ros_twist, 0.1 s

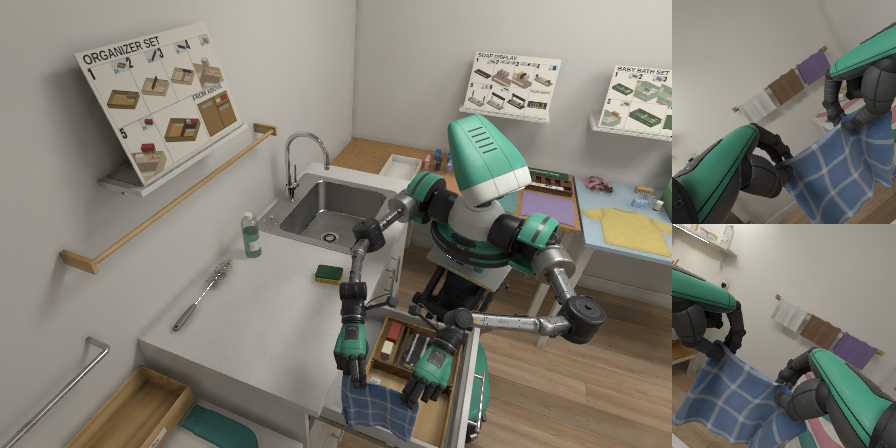R 752 64 290, 29 41 -87, 78 43 46, 0, tips 17 43 122, 23 58 125, 7 56 124, -10 43 56, -22 42 51. L 712 178 291, 48 -2 -87, -86 -17 -47, 0, tips 17 -43 122, 24 -59 124, 6 -57 124, -11 -43 56, -22 -42 51. Base. Camera 1203 375 1164, -60 -53 -59, -67 75 1

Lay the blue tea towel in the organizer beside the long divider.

right_twist: {linear: {x: 0.024, y: 0.121, z: -0.058}, angular: {x: 0.09, y: -0.14, z: 0.01}}
right_gripper: {position: 0.000}
right_thumb: {thumb_x: 0.000, thumb_y: 0.000, thumb_z: 0.000}
right_index: {index_x: 0.000, index_y: 0.000, index_z: 0.000}
right_middle: {middle_x: 0.000, middle_y: 0.000, middle_z: 0.000}
right_ring: {ring_x: 0.000, ring_y: 0.000, ring_z: 0.000}
right_little: {little_x: 0.000, little_y: 0.000, little_z: 0.000}
left_twist: {linear: {x: 0.021, y: 0.120, z: -0.058}, angular: {x: 0.06, y: -0.12, z: 0.04}}
left_gripper: {position: 0.000}
left_thumb: {thumb_x: 0.000, thumb_y: 0.000, thumb_z: 0.000}
left_index: {index_x: 0.000, index_y: 0.000, index_z: 0.000}
left_middle: {middle_x: 0.000, middle_y: 0.000, middle_z: 0.000}
left_ring: {ring_x: 0.000, ring_y: 0.000, ring_z: 0.000}
left_little: {little_x: 0.000, little_y: 0.000, little_z: 0.000}
cmd_vel: {linear: {x: 0.000, y: 0.000}, angular: {z: 0.00}}
